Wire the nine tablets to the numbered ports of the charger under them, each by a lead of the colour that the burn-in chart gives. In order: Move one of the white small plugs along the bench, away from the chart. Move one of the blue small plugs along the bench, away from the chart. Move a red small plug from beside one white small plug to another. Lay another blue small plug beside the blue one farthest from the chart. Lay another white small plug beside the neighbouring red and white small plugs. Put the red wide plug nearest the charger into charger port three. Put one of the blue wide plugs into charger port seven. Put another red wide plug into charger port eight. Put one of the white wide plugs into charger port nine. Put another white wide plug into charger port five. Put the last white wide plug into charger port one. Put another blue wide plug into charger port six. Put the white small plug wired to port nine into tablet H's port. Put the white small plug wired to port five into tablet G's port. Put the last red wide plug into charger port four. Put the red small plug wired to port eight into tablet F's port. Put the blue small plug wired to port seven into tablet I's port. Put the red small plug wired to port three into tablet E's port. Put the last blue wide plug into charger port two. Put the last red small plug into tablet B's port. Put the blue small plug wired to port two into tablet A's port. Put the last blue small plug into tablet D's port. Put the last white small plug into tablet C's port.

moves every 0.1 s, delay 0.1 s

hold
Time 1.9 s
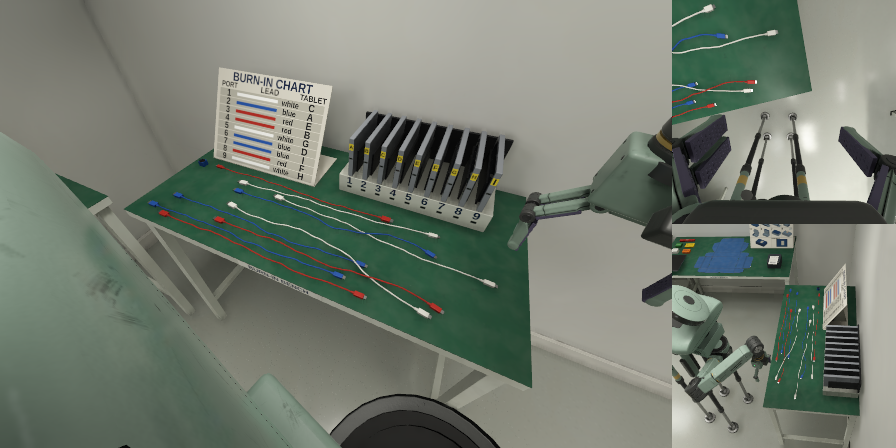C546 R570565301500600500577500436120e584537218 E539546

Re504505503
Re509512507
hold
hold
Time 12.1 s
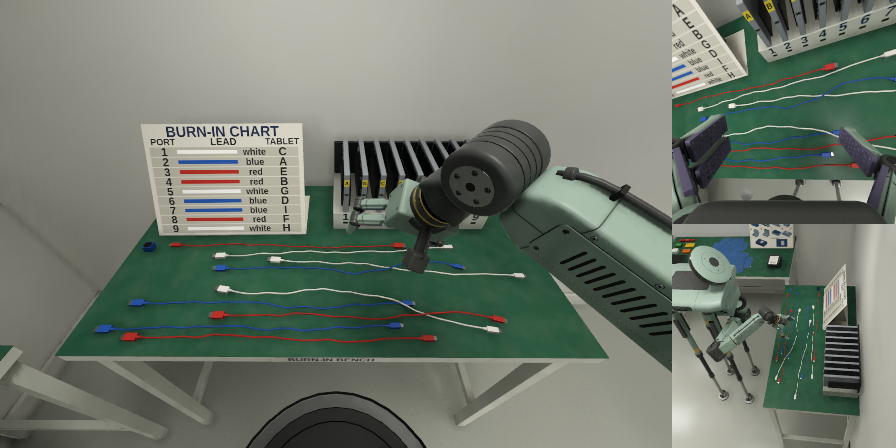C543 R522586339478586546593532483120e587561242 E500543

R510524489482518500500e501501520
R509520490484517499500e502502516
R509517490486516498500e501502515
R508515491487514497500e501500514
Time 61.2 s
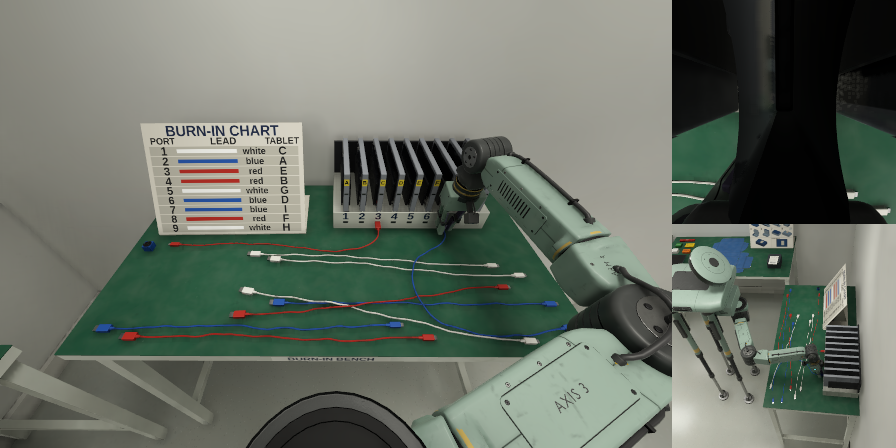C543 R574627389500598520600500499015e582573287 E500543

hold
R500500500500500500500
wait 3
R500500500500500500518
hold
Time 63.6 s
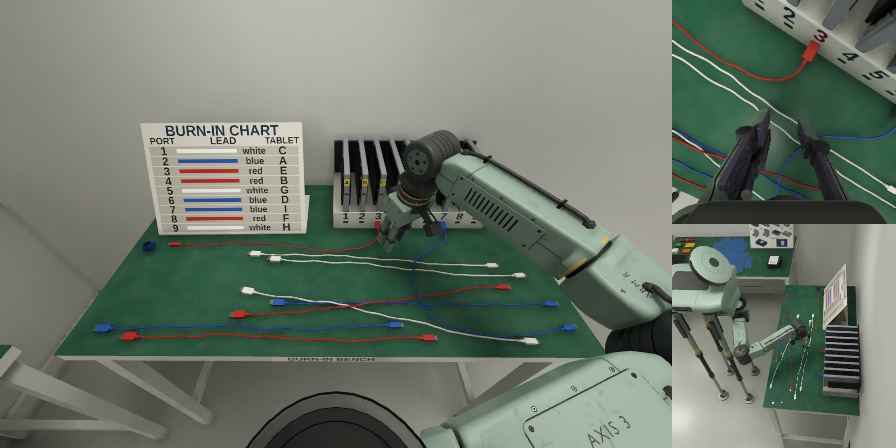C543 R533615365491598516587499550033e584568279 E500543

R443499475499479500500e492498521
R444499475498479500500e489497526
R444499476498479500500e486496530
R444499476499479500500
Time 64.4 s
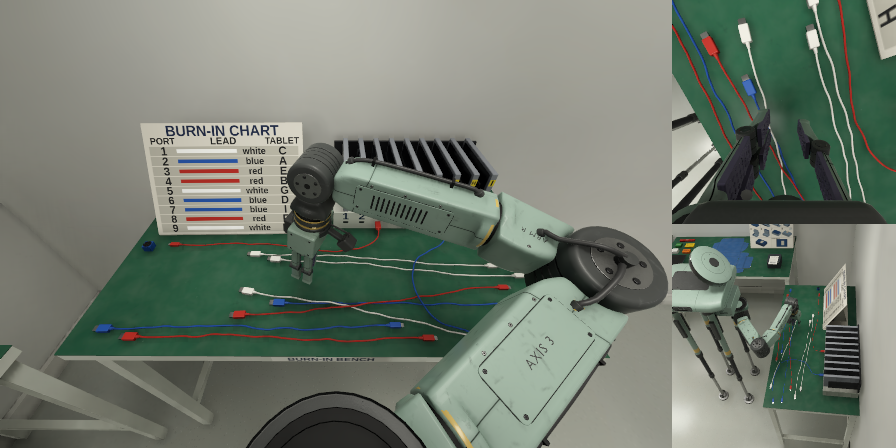C543 R483614344486599506539500592033e571564305 E500543

R446502477500480500500e462496539
R451505478499482500500e461498535
R462512483499486500500e468502527
R474520489500490500500
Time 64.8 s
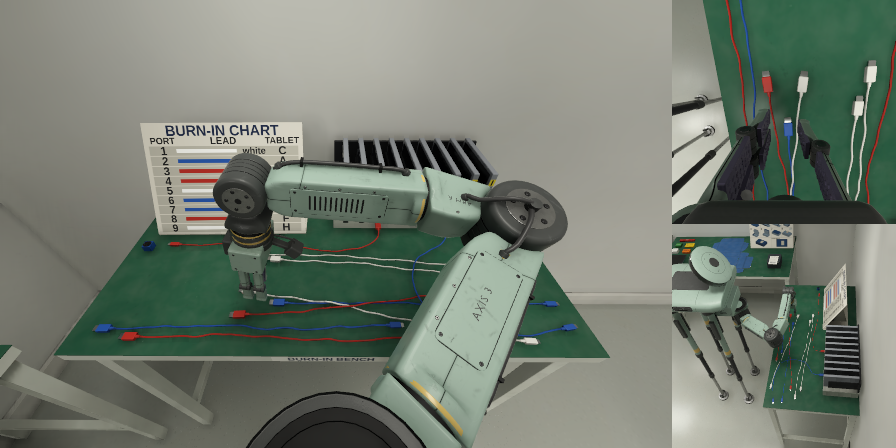C543 R457614332487599501506500600033e554561322 E500543

R485522494500494501500
R495519498
R500511500
R500504500
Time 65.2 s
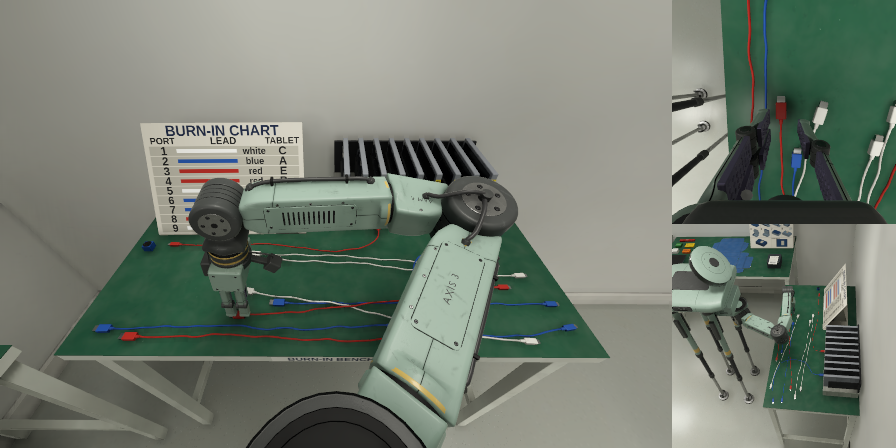C543 R449622329487599499495500600033e547565328 E500543

hold
hold
R500505499500500500490
R499510497
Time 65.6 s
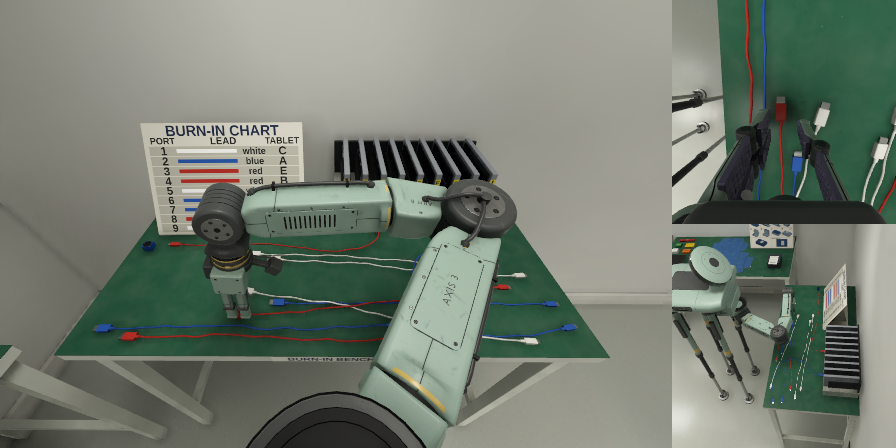C543 R449624329487599499496500600033e548566328 E500543

R499512497
R500512498
R500510499
R500508500e500499500
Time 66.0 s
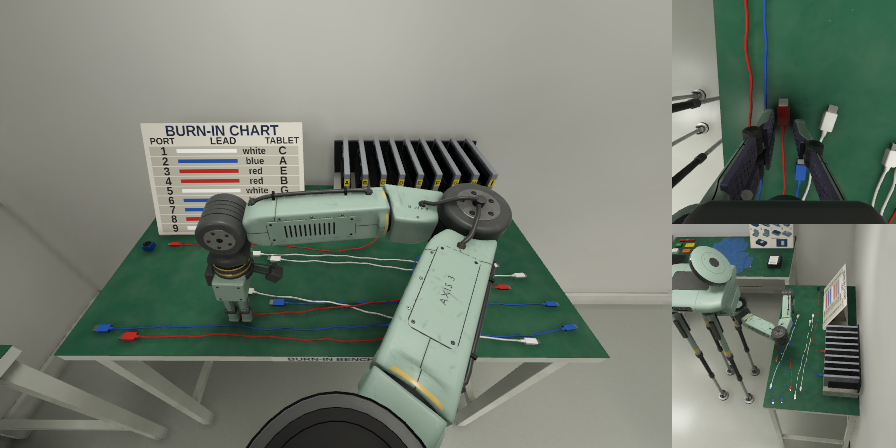C543 R449629328487599499496500600023e547569328 E500543

R500505500e498498500
R500503500
R500502500500501500500
hold
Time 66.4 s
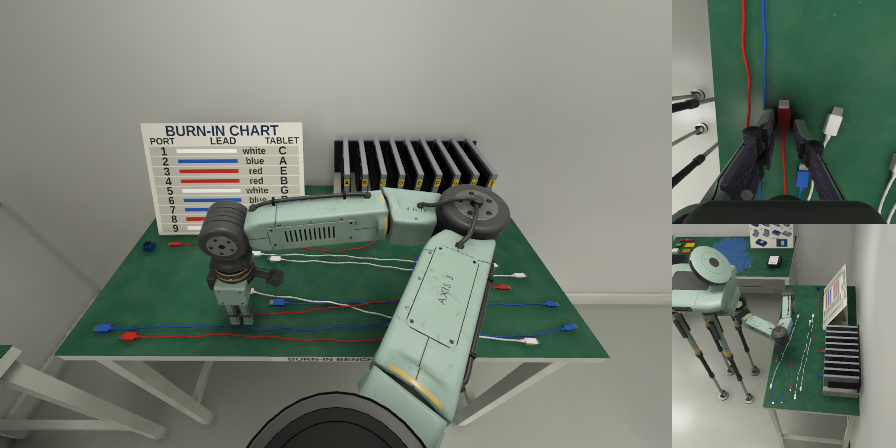C543 R449632328487599499496500600023e547569328 E500543

hold
R500501500500500500477
hold
hold
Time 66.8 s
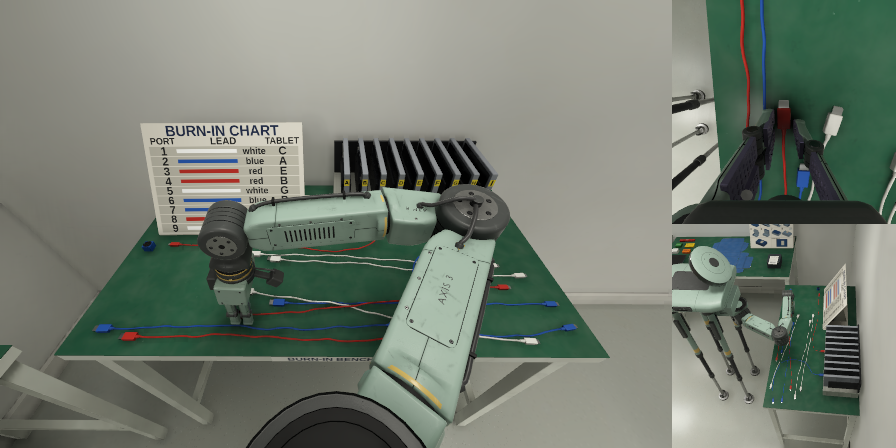C543 R449632327487599499497501600022e547569329 E500543

hold
hold
hold
hold
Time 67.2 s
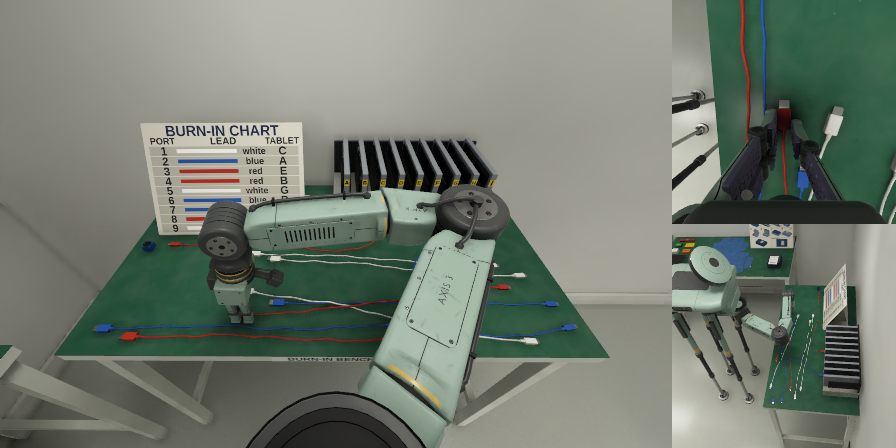C543 R449632327487599499497500600015e547569329 E500543

hold
R501498501
R507487502501501500500
R515475504500504500500
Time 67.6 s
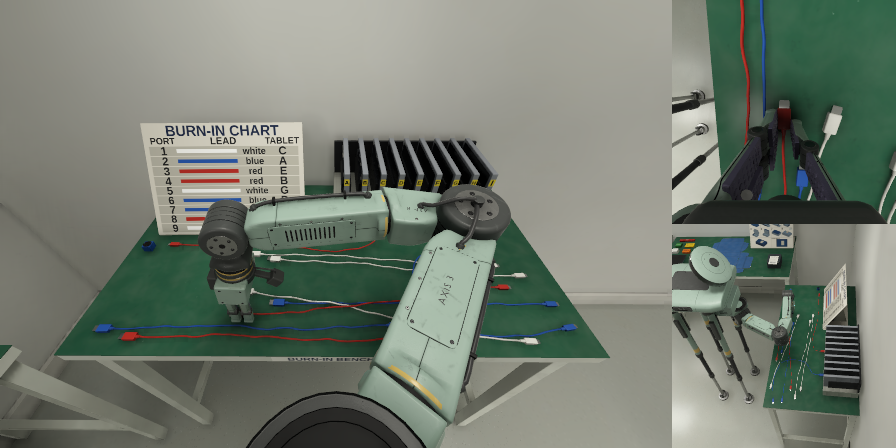C543 R449631328487599499497500600015e547569328 E500543

R526468512500512500500
R536468522500521500500e530483472
R541473528500527500500e531484469
R541480529499530499500e527487471
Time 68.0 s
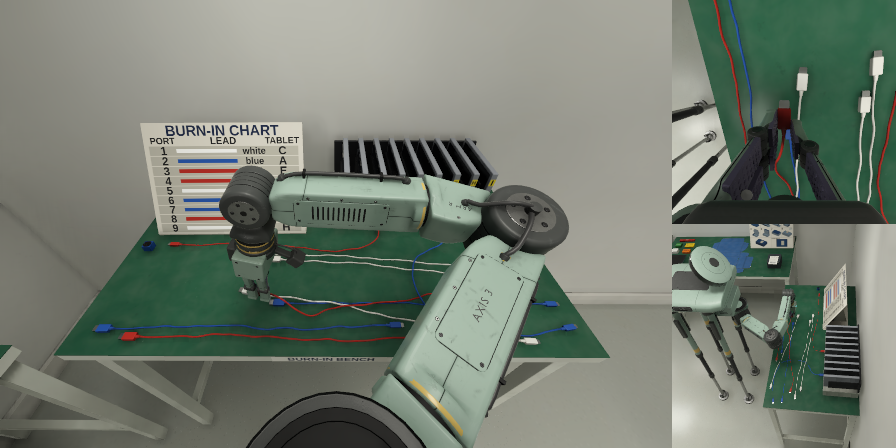C543 R460619333487599503515499599015e558563320 E500543

R540484530499530499500e521488474
R540483530500531499500e518488475
R539484529501530499500e514488478
R539484530501530499500e511487480
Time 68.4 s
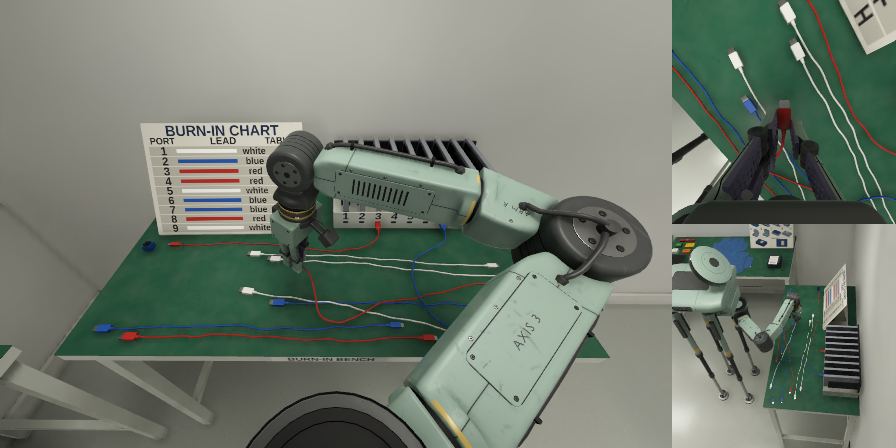C543 R478610346489599507557501582015e568558308 E500543

R540483531500531500500e509486481
R540484530500530500500
R541484530501530499500
R542485529501530499500
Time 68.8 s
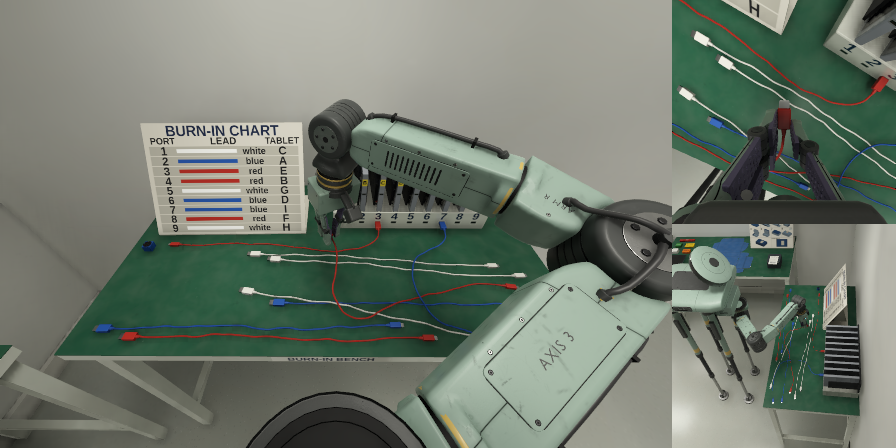C543 R498602361494599511591501542015e572553299 E500543

R549489526501528500500e505490485
R556494523501524500500e508494482
R559502514502516499500e512503479
R561509507502509499500e516510474
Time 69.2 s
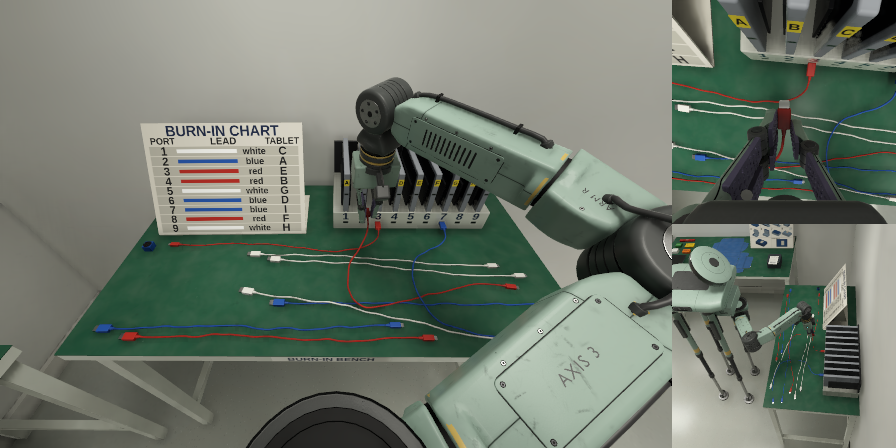C543 R520598372499599514600500504015e574549293 E500543

R562514502502504500500e518515470
R561516498502501500500e516516471
R562518497502500499500e514516472
R561518498502500499500e512517475
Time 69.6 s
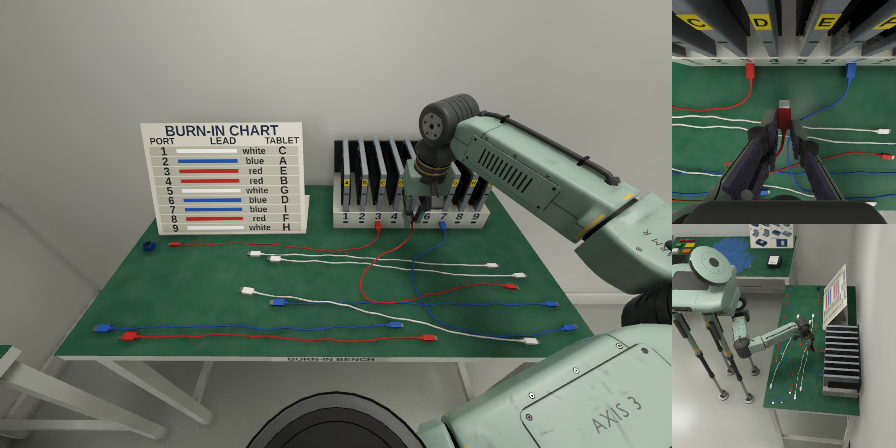C543 R547605372500599516600500499015e581555281 E500543

R560517498502500499500e510518477
R560518499502500499500e508518480
R554522504502500499500e505516490
R546525510502500499500e502515501
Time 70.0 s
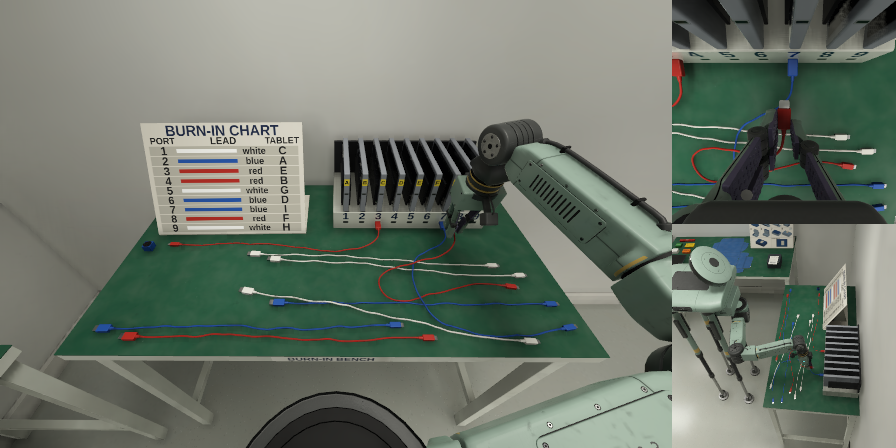C543 R571611372500598519600500499015e586563272 E500543

R532527517e500517509
R517526521e498516516
R506520520e496508517
R501515516
